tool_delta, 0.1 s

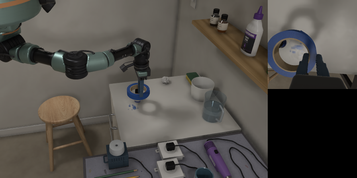R 28 703 943, 0 100 0, 20 0 -98, 15. Camera 833, 0 58 81, 100 1 0

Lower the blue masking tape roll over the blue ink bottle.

R506465500500500500485
